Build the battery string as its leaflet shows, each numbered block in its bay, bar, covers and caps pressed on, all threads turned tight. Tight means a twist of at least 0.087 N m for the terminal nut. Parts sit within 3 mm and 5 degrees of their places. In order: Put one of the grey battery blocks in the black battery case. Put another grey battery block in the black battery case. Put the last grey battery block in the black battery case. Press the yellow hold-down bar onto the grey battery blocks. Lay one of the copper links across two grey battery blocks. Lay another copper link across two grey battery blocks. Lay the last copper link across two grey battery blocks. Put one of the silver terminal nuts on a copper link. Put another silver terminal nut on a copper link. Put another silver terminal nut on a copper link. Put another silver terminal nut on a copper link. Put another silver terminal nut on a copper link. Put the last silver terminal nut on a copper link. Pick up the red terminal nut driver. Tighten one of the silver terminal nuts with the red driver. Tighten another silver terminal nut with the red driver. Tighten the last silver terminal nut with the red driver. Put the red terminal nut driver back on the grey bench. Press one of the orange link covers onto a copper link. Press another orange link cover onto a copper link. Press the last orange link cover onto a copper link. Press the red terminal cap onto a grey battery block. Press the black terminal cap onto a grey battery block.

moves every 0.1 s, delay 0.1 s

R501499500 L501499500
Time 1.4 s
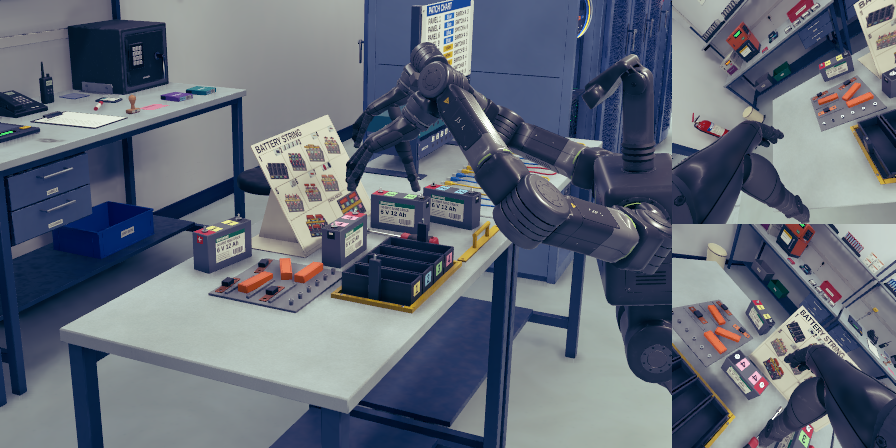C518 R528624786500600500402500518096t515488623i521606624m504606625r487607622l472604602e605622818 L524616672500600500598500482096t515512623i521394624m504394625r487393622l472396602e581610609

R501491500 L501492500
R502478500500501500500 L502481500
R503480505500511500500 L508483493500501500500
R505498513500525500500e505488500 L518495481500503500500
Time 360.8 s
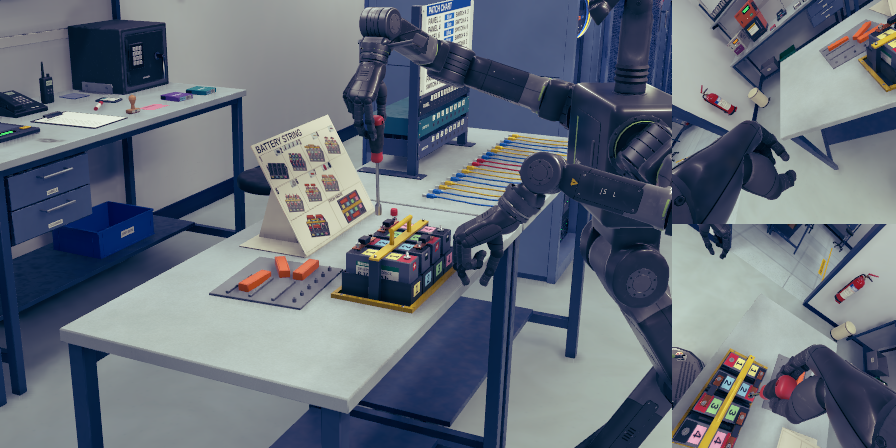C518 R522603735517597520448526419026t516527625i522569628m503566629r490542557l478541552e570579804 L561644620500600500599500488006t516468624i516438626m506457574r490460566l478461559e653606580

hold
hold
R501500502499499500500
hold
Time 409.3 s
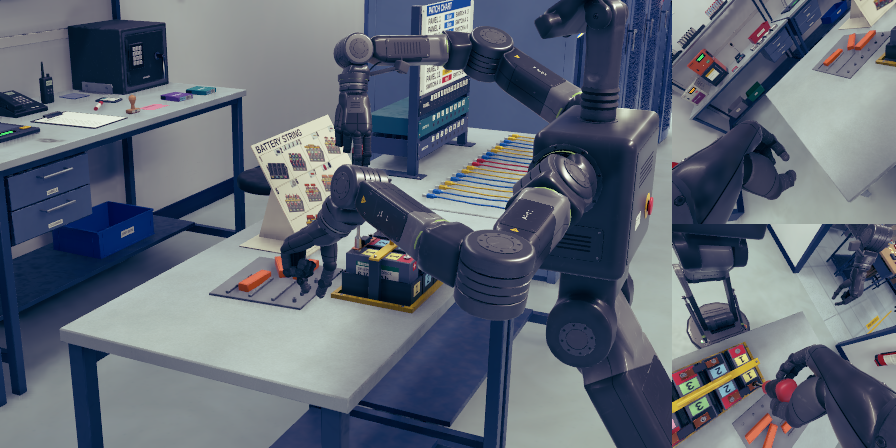C518 R514617726503595531492531405028t515525624i524567625m507571625r490540561l479540555e584566756 L491644609500600500581500441006t516468624i516438626m506457574r490460566l478461559e552606529

R498499502500557500500e518477500
R498499503500557501500r500501498l500501498
R499499503500557501500e515470488
R499499504500557500500
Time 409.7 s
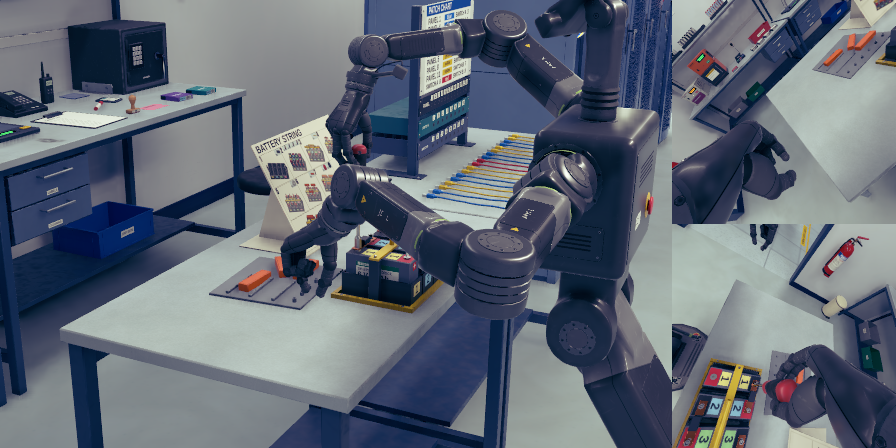C518 R513617726525595519425531442028t515525624i524567625m506570625r490541558l479540552e591558757 L491644609500600500581500441006t516468624i516438626m506457574r490460566l478461559e552606529

R500499504500556500500r499501499l500501499
R501499504500556500500e503480481
R502499504500556500500e498492490
R502499504500556499500r500502499e493504498
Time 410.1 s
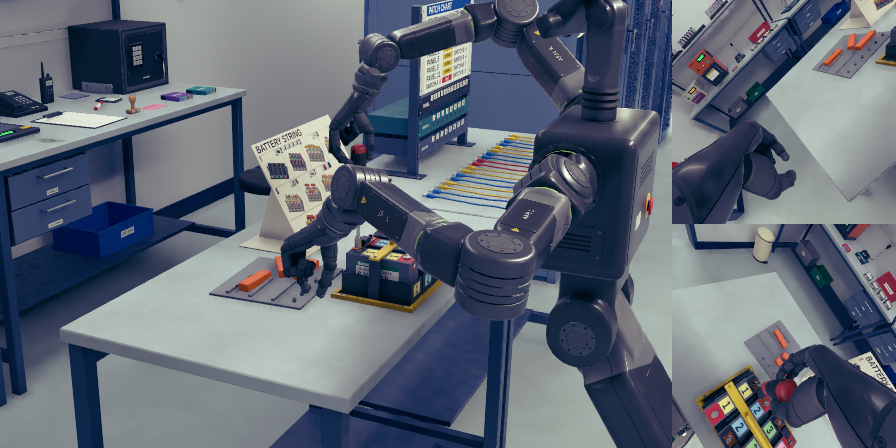C518 R513617726530595495406531515028t515525624i524567625m506570625r490542556l478542551e595547749 L491644609500600500581500441006t516468624i516438626m506457574r490460566l478461559e552606529

R502499504500556499500e489509500
R503499504500557500500e486510498
R504499503500558500500e486504490
R504499502499557500500e485504487
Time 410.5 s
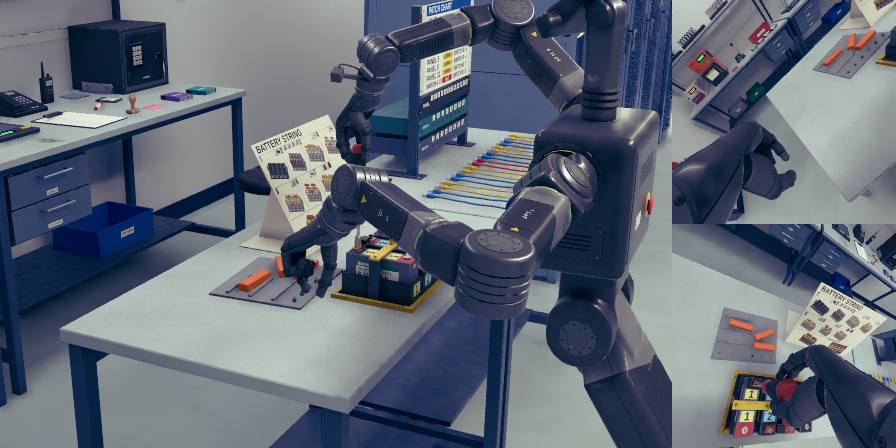C518 R513617727517595474447531579028t515525624i524567625m506570625r490543556l478542551e592549749 L491644609500600500581500441006t516468624i516438626m506457574r490460566l478461559e552606529

R505499501499557499500e484505487
R505499500499557499500e482512493
R505499500499558500500e482516497
R505500500499557500500
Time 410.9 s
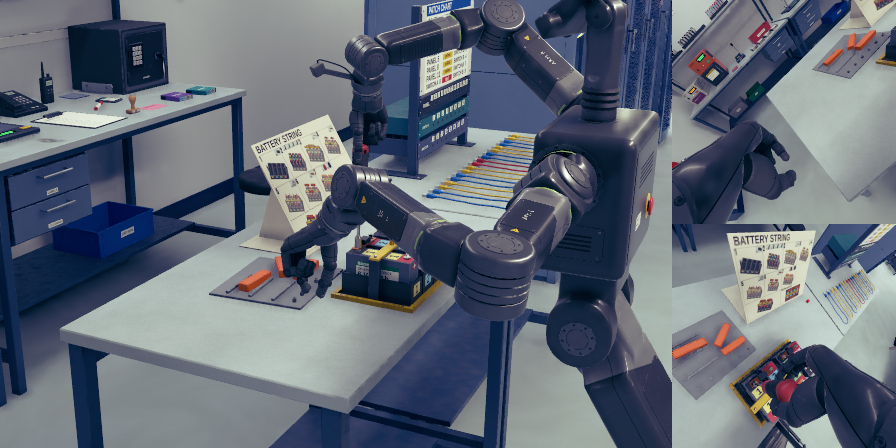C518 R514617727492595470523531592028t515525624i524567625m506570625r490543556l478542551e585552744 L491644609500600500581500441006t516468624i516438626m506457574r490460566l478461559e552606529

R504500499499554500500
R503499499500536499500
hold
hold
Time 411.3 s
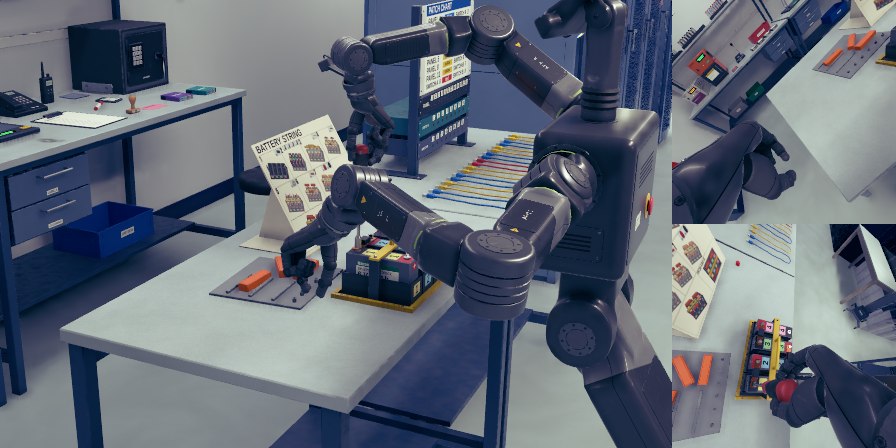C518 R514617727475595483578531554028t515525624i524567625m506570625r490543556l478542551e580555742 L491644609500600500581500441006t516468624i516438626m506457574r490460566l478461559e552606529

R501499501499500501500
Rt500514497i499495499
R502499501t500511498i499496499m501493498
R501499501500495500500t500504499i500499499m500497499
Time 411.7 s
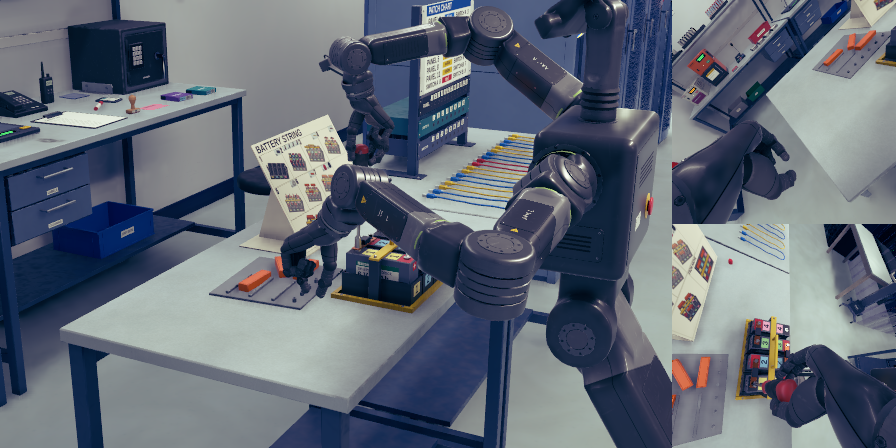C518 R514617727474595483579531552028t515525624i524567625m506570625r490543556l478542551e580556742 L491644609500600500581500441006t516468624i516438626m506457574r490460566l478461559e552606529

R500499501500488500500t500499500i500501500m500501500
R500500502500471501500t500499500i500501500
R499499502500454501500t500499500i500502500m500502500e510496510
R498499502500445501500t500498500i500503500m500503500
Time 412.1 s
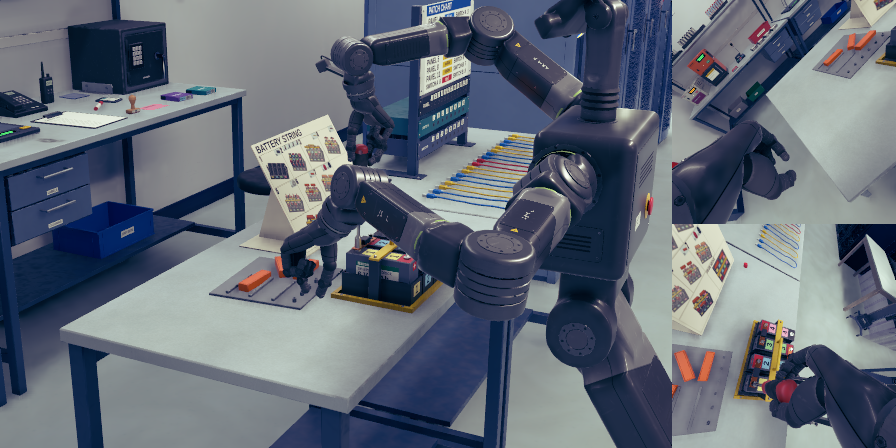C518 R514617727478595478567531567031t515523625i524568625m506571625r490543556l478542551e581556744 L491644609500600500581500441006t516468624i516438626m506457574r490460566l478461559e552606529

R498499501500442500500t500497500i500503500m500503500e512500514
R498500501500443500500i500503500
R497499500500443501500m500499500r500499502l500499501
R498499499500444501500m500499500r500498506l501498505e511508519
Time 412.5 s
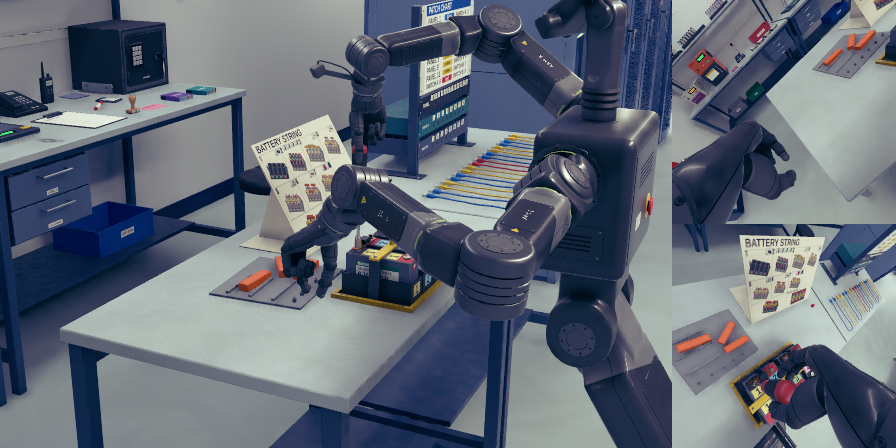C518 R513617727501595469496531595037t515521625i524571625m506575626r490543556l478542551e586556750 L491644609500600500581500441006t516468624i516438626m506457574r490460566l478461559e552606529

R498499498500443500500i500501501r500498504l500498504
R499499497500443500500r500498506l501499506e508512517
R500500497500442501500i500501500r500499505
R501499497500442501500l501500504
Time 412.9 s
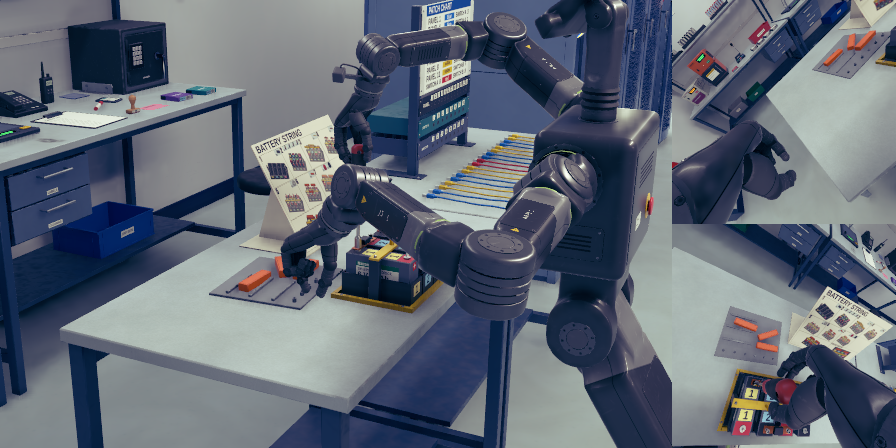C518 R513617726524595479428532562038t516521625i524573626m506574626r490541561l478539556e590560758 L491644609500600500581500441006t516468624i516438626m506457574r490460566l478461559e552606529

R501499498500443501500l500500502e501520513
R501499498500444501500r500500501
R502499497500443501500r500500501
R504500498500443500500e491519502
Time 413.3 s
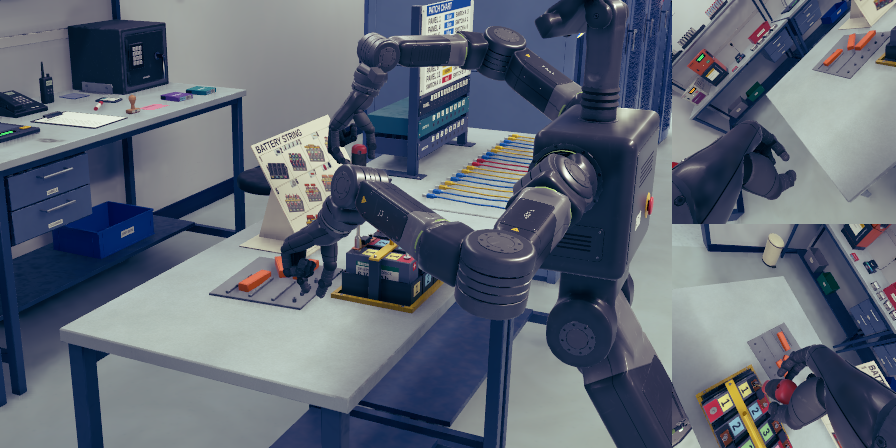C518 R513617726531595503406531488038t516521625i524573625m506574626r490540565l479539559e591569763 L491644609500600500581500441006t516468624i516438626m506457574r490460566l478461559e552606529

R504499499500444500500e488515497
R505499499500443500500e486514494
R505500499500443501500e484514492
R505500500500442501500e483511489
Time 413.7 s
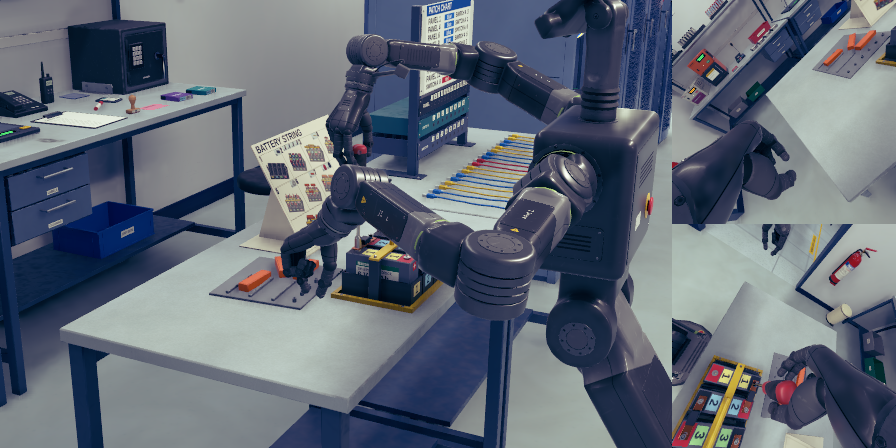C518 R514617726518595525445531423038t516521625i524573625m506574626r490540566l479539559e586576763 L491644609500600500581500441006t516468624i516438626m506457574r490460566l478461559e552606529

R505499501501442500500e483508486
R505499502501443500500e484505485
R505499502500443500500e485504485
R504499503500444500500e488498485
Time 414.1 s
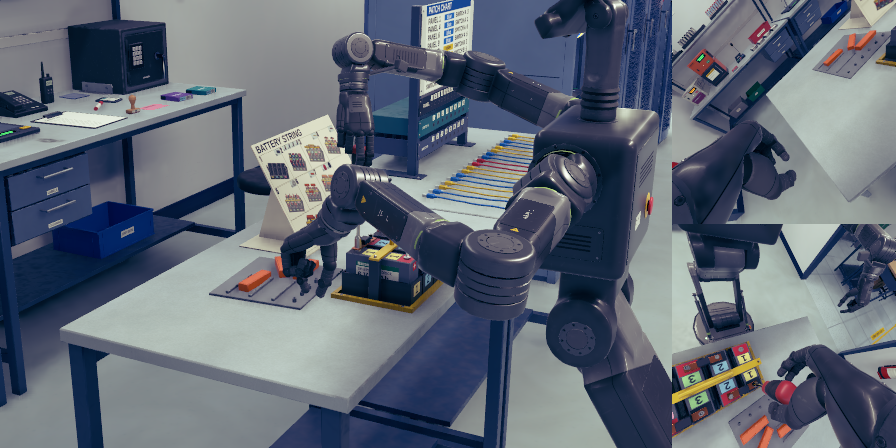C518 R514617726493595530521531407038t516521625i524573625m506574626r490540566l479539559e579580758 L491644609500600500581500441006t516468624i516438626m506457574r490460566l478461559e552606529

R504500503501443500500e493484484
R503499504501442500500e496475483
R503498504500445500500e499475485
R502499503500464500500e500487492
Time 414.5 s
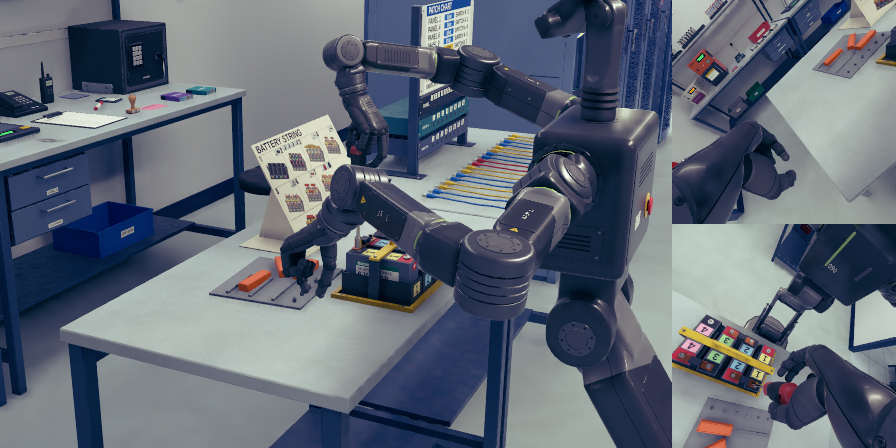C518 R514617727473595515582531453038t516521625i524573625m506574626r490540566l479539560e576574752 L491644609500600500581500441006t516468624i516438626m506457574r490460566l478461559e552606529

Rt499500500
R501499501500498500500
hold
hold
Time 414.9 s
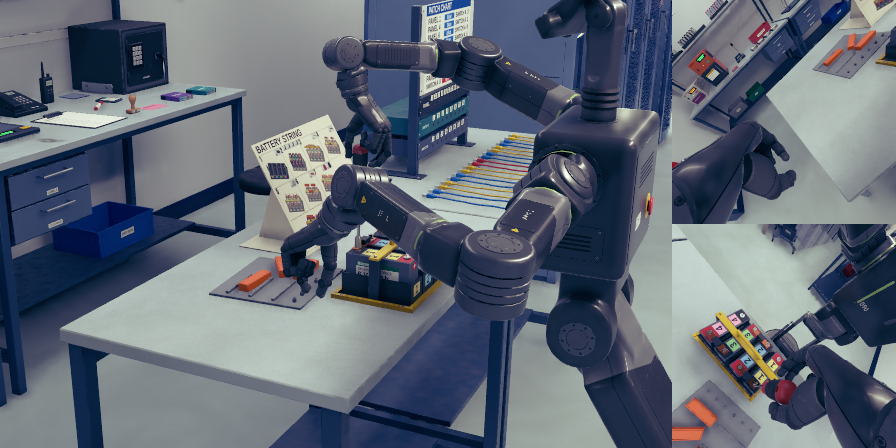C518 R515617727470595506593531481038t515521625i524573625m506574626r490540566l479539560e576571750 L491644609500600500581500441006t516468624i516438626m506457574r490460566l478461559e552606529

R501499500500505500500t500503500i500499500m500497500
R501499499500514500500t500508500i500493500m500492500
R501500498500530500500t500511500i500489500m500488500e501498501
R501500498500544500500t500501500i500492501m500499500
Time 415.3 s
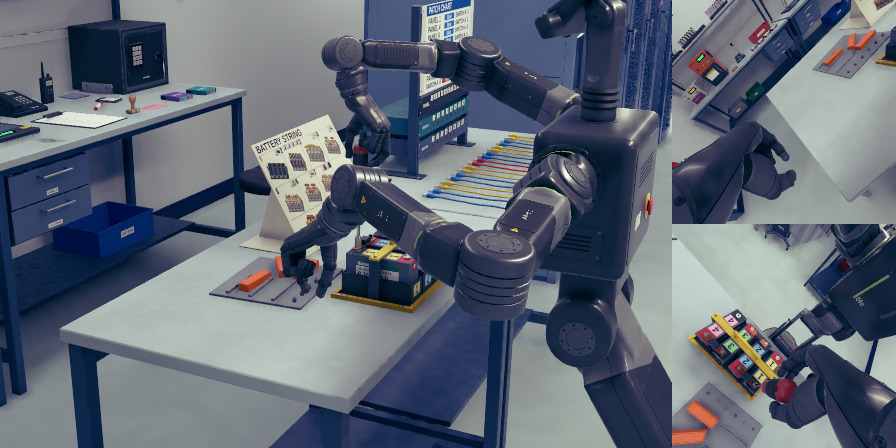C518 R514617726471595509591531473033t515523625i524572625m506571626r490540566l479539560e576571750 L491644609500600500581500441006t516468624i516438626m506457574r490460566l478461559e552606529

R500499499500552500500t502514496i499498499m500495497r500500499l500500499e508497508
R499500499499554501500t504529490i498494497m500490495r500500497l500500497
R498499499499555501500t505538485i498488495m500484493l501500497e512493511
R498499499500554500500t504534486i498486495r500500497
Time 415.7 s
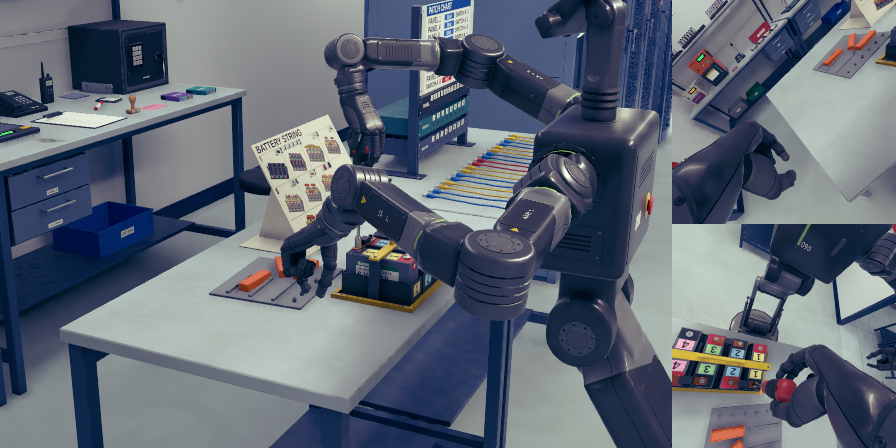C518 R514617726483595526552531420029t515525624i524569625m506570625r490540565l478539558e579570753 L491644609500600500581500441006t516468624i516438626m506457574r490460566l478461559e552606529

R498499500500554500500t504534487i498483495m499480492r500500497l501501498e516489510
R498499501500553501500m499480492l501501498
R498500502501554501500r500500497l500500498e518483506
R498500503501554500500r500500497l500500498
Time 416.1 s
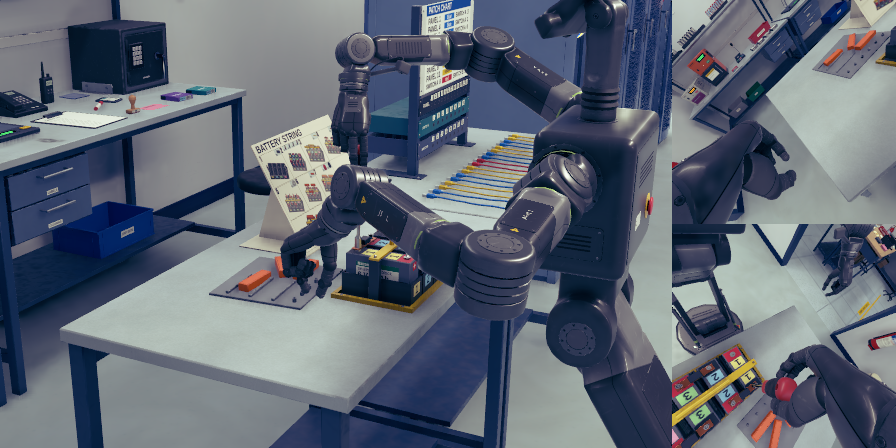C518 R514617725507595529481530407028t515527624i524568625m505570625r490540561l479540555e585566757 L491644609500600500581500441006t516468624i516438626m506457574r490460566l478461559e552606529

R499499503501554500500e516476498
R499499503501553500500t504534486r500501498l500501498
R500500504501554500500
R501500505501553500500e509480490
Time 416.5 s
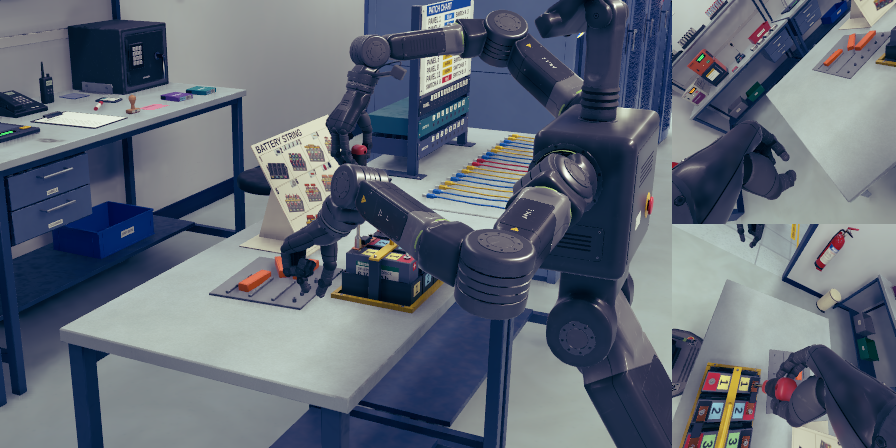C518 R513617726526595516420530448028t515527624i524568625m506570625r490540558l479540553e592558757 L491644609500600500581500441006t516468624i516438626m506457574r490460566l478461559e552606529

R502499505501553499500r500501499l500501499e505485489
R502499504500555499500e500490490
R502500504500554499500e496494491
R503500504500551499500r499501499l500500499e494492487
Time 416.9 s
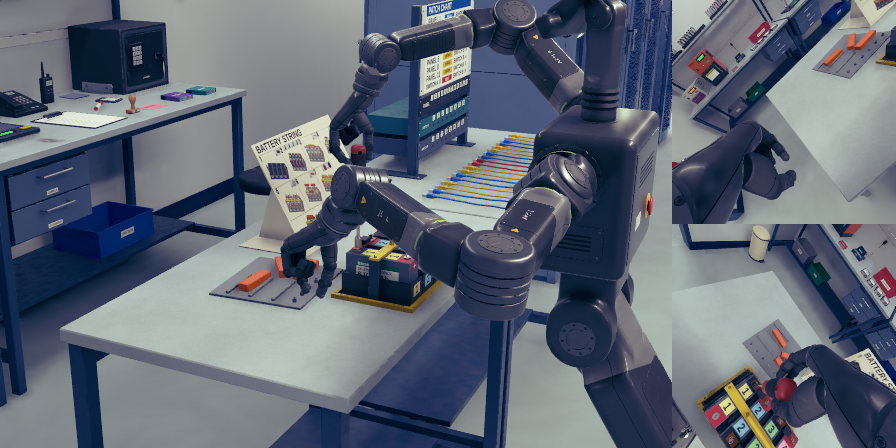C518 R513617726530595493406530518028t514526624i524568625m506570625r490542557l478542552e595551754 L491644609500600500581500441006t516468624i516438626m506457574r490460566l478461559e552606529

R503500503501533499500e494494488
hold
hold
hold
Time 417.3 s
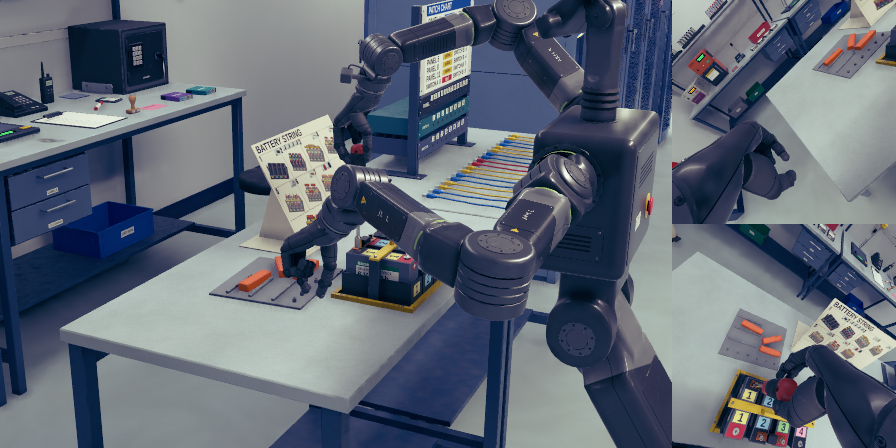C518 R513617727522596481426529560027t512527624i524568625m506570625r490542556l478542551e594549750 L491644609500600500581500441006t516468624i516438626m506457574r490460566l478461559e552606529

R502499501499498499500t506526491i498489497m500484495
R502499500499496499500t502509498i499496499m500495499
R501500499499491499500t500499500i500501500m500501500
R501500499500483499500t499499500i500501500
